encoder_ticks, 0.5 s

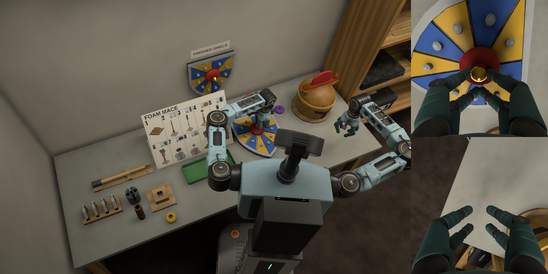R joints 109 67 -112 96 97 -85 -28, 482 -361 135, 0 0 -100, 56 83 0, 22, tips 19 -19 131, 19 19 131, -19 19 131, -19 -19 131. L joints 83 12 -92 66 -95 84 67, 542 35 58, -1 0 -100, 98 22 -1, 19, tips 18 17 130, 19 -18 131, -19 -5 130, -19 5 130. Torso joints 619. Base. Camera -535 237 1515, 56 5 -83, 8 -100 0
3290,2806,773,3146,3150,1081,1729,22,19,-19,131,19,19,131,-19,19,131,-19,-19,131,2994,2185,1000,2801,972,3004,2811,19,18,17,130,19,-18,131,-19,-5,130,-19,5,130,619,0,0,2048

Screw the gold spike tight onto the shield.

3289,2803,773,3142,3151,1082,1727,22,19,-19,131,19,19,131,-19,19,131,-19,-19,131,2989,2184,998,2798,970,2996,2780,5,19,-7,118,19,19,108,-19,29,104,-19,-29,104,618,0,0,2048
